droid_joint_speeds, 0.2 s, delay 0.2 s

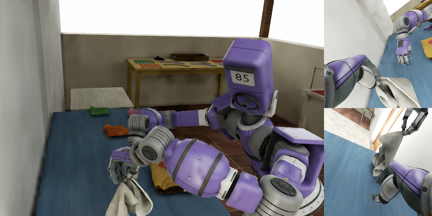R joints 95 46 -58 108 83 -71 -10, 506 -87 932, 0 0 -100, 42 91 0, 32, tips 15 23 124, 21 70 126, 4 70 125, -12 71 121. L joints 128 50 -80 90 111 -60 -21, 580 118 1082, 10 -18 -98, -48 85 -21, 0, tips 15 -44 123, 20 -57 126, 4 -53 124, -13 -49 122. Torso joints 372. Base. Camera 696 855 1560, -27 -91 -32, -96 27 5

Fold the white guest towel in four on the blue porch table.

[0.00, 0.01, 0.02, 0.00, 0.03, 0.00, 0.04, 0.67, 0.000, 0.000, 0.000, 0.000, 0.000, 0.000, 0.000, 0.000, 0.000, 0.000, 0.000, 0.000, 0.02, 0.02, 0.00, 0.03, -0.02, 0.02, 0.07, 1.00, 0.000, 0.000, 0.000, 0.000, 0.000, 0.000, 0.000, 0.000, 0.000, 0.000, 0.000, 0.000, 0.000, 0.000, 0.000, 0.00]
